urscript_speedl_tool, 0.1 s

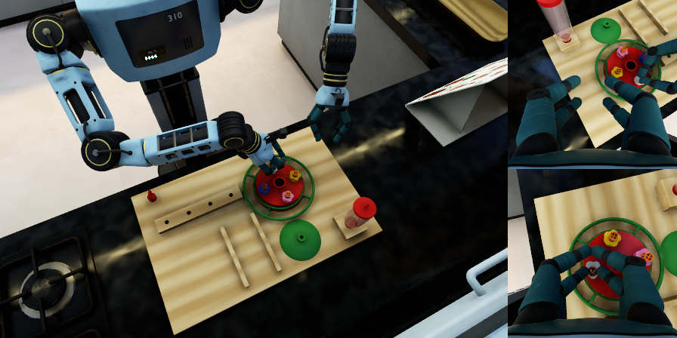R 74 787 433, 54 84 11, 20 0 -98, 0, tips 19 -8 128, 19 6 128, -19 14 130, -19 -13 130. L 205 717 474, -5 77 -63, -100 0 7, 32, tips 19 24 131, 19 -24 131, -19 -24 131, -19 24 131. Base. Camera 880, 1 89 46, 100 -1 0

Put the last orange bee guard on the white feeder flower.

speedl(in_tool([0.001, -0.005, 0.003, 0.00, 0.00, 0.00]), a=5) # right
rq_move(255) # right
set_thumb([0.000, 0.000, 0.000]) # right
set_index([0.000, 0.000, 0.000]) # right
set_middle([0.000, 0.000, 0.000]) # right
set_ring([0.000, 0.000, 0.000]) # right
speedl(in_tool([0.000, 0.000, 0.000, 0.00, 0.00, 0.00]), a=5) # left
rq_move(182) # left
set_thumb([0.000, 0.000, 0.000]) # left
set_index([0.000, 0.000, 0.000]) # left
set_middle([0.000, 0.000, 0.000]) # left
set_ring([0.000, 0.000, 0.000]) # left
set_base([0.000, 0.000, 0.00])
